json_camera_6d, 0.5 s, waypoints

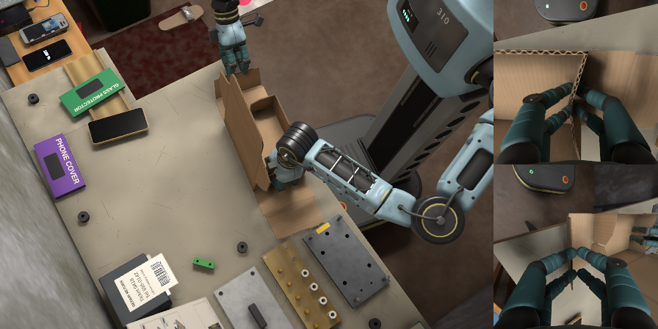R -26 -247 1232, 15 78 60, 34 53 -78, 0, tips 18 -6 130, 19 9 131, -19 10 131, -19 -6 130. L 82 29 1177, -10 33 94, 36 89 -28, 0, tips 17 2 129, 19 -10 130, -19 -8 130, -19 4 128. Base. Camera 1114, 5 -39 -92
{"right": {"position": [-0.026, -0.247, 1.232], "rotation": [0.927, -0.323, 0.191, 0.345, 0.529, -0.775], "gripper": 0.000, "thumb": [0.018, -0.006, 0.130], "index": [0.019, 0.009, 0.131], "middle": [-0.019, 0.010, 0.131], "ring": [-0.019, -0.006, 0.130]}, "left": {"position": [0.082, 0.029, 1.177], "rotation": [0.927, -0.313, 0.207, 0.362, 0.889, -0.278], "gripper": 0.000, "thumb": [0.017, 0.002, 0.129], "index": [0.019, -0.010, 0.130], "middle": [-0.019, -0.008, 0.130], "ring": [-0.019, 0.004, 0.128]}, "base": [0.000, 0.000, 0.000]}

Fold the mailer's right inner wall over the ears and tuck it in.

{"right": {"position": [-0.036, -0.285, 1.259], "rotation": [0.930, -0.321, 0.181, 0.334, 0.525, -0.783], "gripper": 0.002, "thumb": [0.019, -0.009, 0.131], "index": [0.019, 0.010, 0.132], "middle": [-0.019, 0.010, 0.131], "ring": [-0.019, -0.009, 0.131]}, "left": {"position": [0.082, 0.032, 1.186], "rotation": [0.932, -0.311, 0.185, 0.354, 0.891, -0.285], "gripper": 0.000, "thumb": [0.019, -0.023, 0.112], "index": [0.019, 0.030, 0.099], "middle": [-0.019, 0.030, 0.100], "ring": [-0.019, -0.031, 0.099]}, "base": [0.000, 0.000, 0.000]}
